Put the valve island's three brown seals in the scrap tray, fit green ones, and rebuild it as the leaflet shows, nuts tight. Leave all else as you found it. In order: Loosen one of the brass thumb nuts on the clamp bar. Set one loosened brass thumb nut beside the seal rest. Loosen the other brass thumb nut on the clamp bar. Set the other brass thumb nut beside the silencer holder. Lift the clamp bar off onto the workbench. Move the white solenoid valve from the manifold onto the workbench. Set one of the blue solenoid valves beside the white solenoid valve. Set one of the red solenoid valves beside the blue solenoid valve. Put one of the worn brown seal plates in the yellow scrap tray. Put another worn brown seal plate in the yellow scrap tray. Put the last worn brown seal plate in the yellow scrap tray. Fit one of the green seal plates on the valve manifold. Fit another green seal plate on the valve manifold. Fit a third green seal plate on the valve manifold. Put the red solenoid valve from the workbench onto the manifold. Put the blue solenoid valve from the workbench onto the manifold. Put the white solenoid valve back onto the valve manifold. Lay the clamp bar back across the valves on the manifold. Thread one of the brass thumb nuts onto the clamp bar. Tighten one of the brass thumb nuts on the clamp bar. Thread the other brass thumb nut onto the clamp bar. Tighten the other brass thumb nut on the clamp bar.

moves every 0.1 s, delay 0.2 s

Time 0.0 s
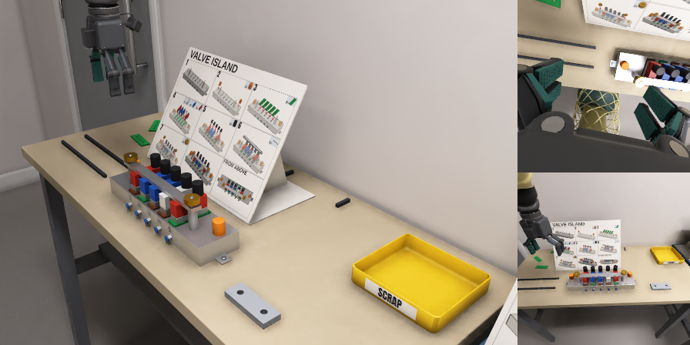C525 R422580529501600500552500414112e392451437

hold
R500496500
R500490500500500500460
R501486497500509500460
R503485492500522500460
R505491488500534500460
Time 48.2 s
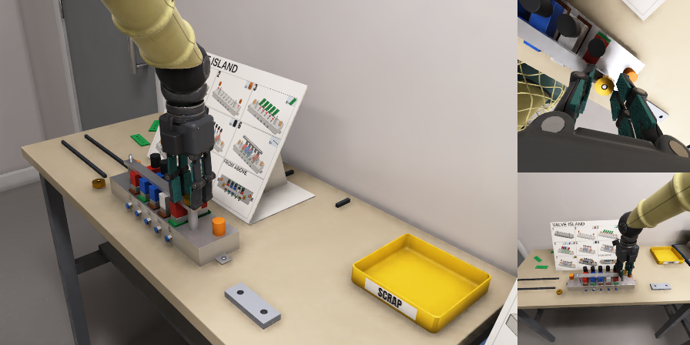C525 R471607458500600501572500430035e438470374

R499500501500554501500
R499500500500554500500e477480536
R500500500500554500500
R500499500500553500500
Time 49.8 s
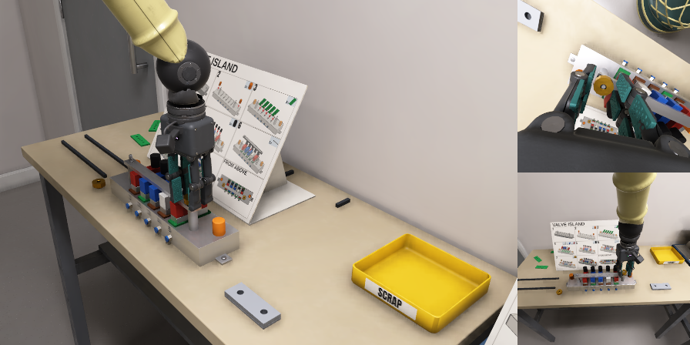C525 R471607458501600500437500578035e399455439

R501500499500503500500
R500500500500500500465
hold
hold
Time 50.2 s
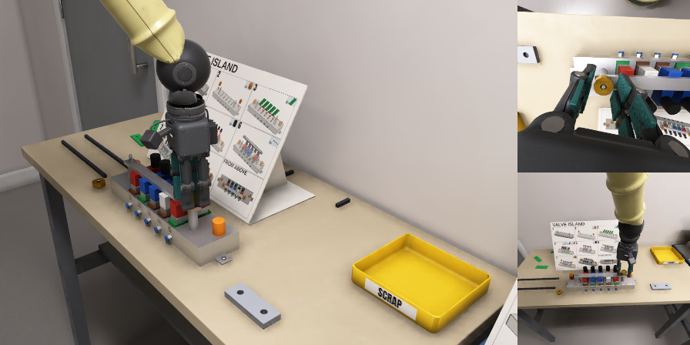C525 R471607458501600500458500591035e398455442

hold
hold
hold
R499500500500477500500
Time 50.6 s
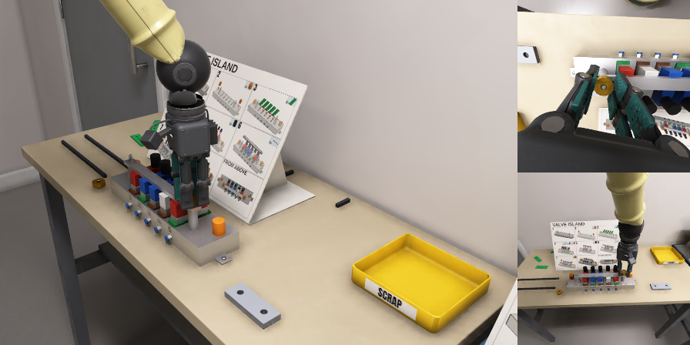C525 R471607458501600500458500591026e398455442

R499499501500454500500
R499499500500446500500e522494460
R499499501501445500500
R499499501501445500500
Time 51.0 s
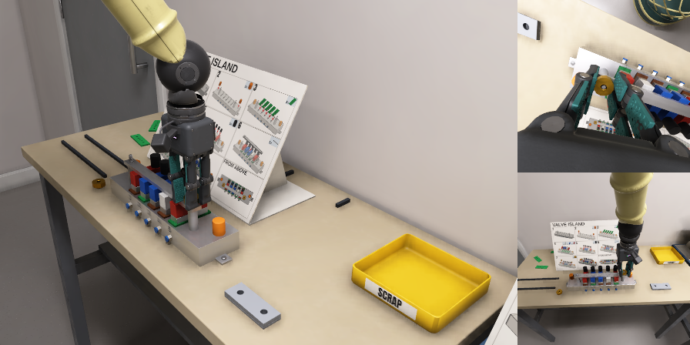C525 R471607458501600499418501557026e403454432

R499499501501445500500e524500457
R499499501501445500500
R499499501501445501500
R499499501501445501500e527507455
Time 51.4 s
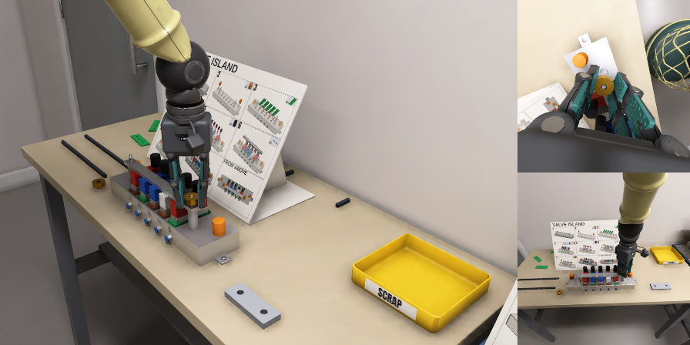C525 R471607458501600499402501479026e412453416

R499498501501445501500
R499498501501446501500e527513454
R499498501501445501500
R499498501501445501500e528518455
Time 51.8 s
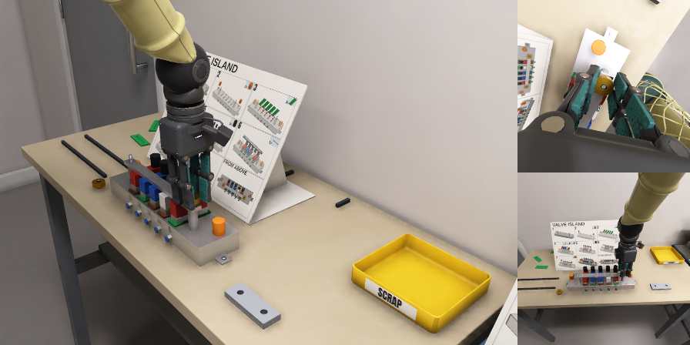C525 R471607458501600499448500415026e422457399

R499498501501446501500
R499498501501445500500e526523457
R499498501501445500500
R499497501501445501500e524527461
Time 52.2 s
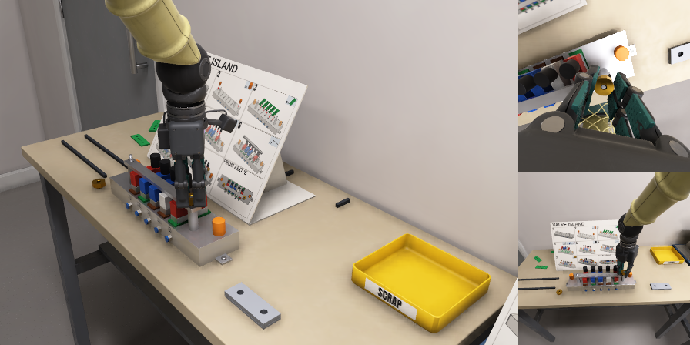C525 R471607458501600499527499404026e433465382

R499497501501446501500
R499497501501446500500e520529466
R500497501501446500500
R500497501501446501500
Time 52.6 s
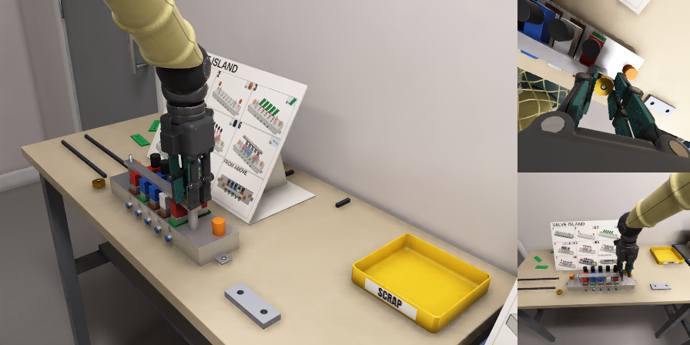C525 R471608458501600499589499454026e442476368

R500497501501446500500e516526475
R500497501501446500500
R500497500501446500500e512524480
R500497501501446500500
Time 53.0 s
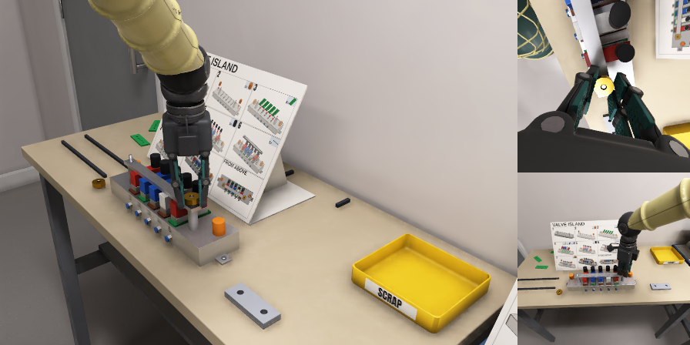C525 R471608458501600499594500533026e448487358

R500497501500446500500e509521485
R500496501500446500500
R500496500500446500500e508520487
R500496500500447499500e507519488
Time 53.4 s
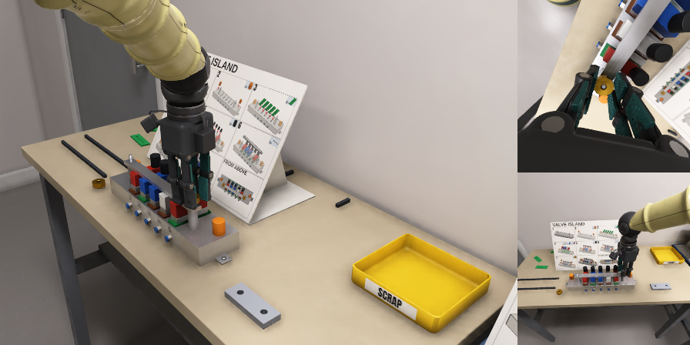C525 R471608458500600499540500591026e452496352

R500496500501448500500e506516490
R501496500500448500500e505514492
R501496500500448499500e505515492
R501496500501449499500
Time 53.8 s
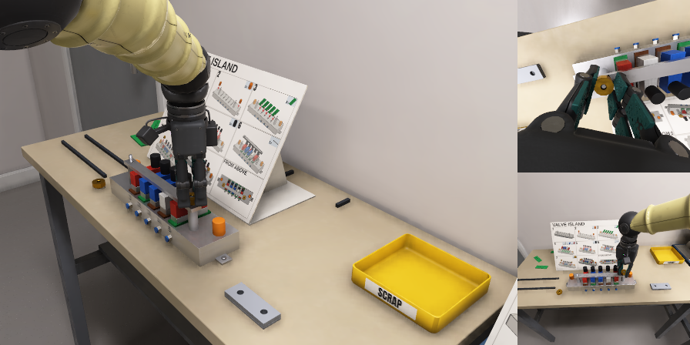C525 R471608458500600499463501593026e455503348

R501496500501449499515
R501496500500464499509
R500497500500485500500
hold
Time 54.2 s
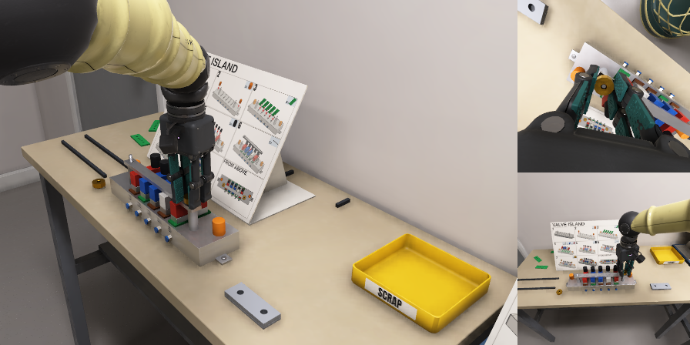C525 R471607458501600500412501548035e457508346

hold
hold
hold
R500499501500522500500e499497502
R500500501500543500500
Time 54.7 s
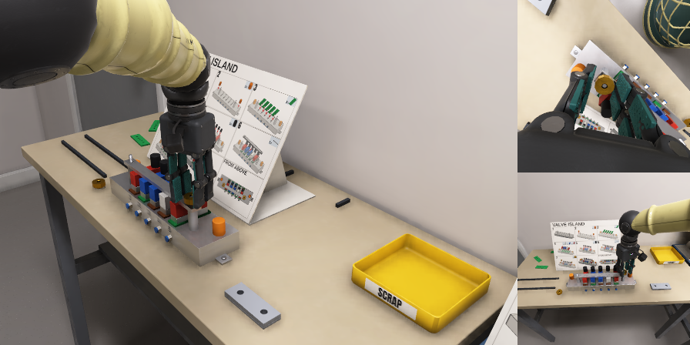C525 R471607458500600500411500546035e457508346

R499500500500550500500e496488505
R499499500500551500500
R500499500500552500500e495486507
R499499501500551500500
